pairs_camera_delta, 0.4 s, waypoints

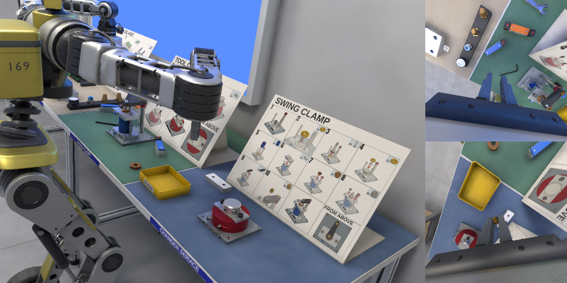R -49 -20 1069, -12 91 39, 14 -38 92, 12. L -405 -284 1460, -13 91 40, 82 32 -47, 19. Base. Camera 567, 12 -91 -40

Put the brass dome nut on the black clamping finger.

R: position x=-81 y=-58 z=+76 rotation rx=+3.5 ry=-24.2 rz=-10.0 grip=-12 | L: position x=+0 y=+0 z=+0 | base forward=+0 left=+0 turn_left=+0.0
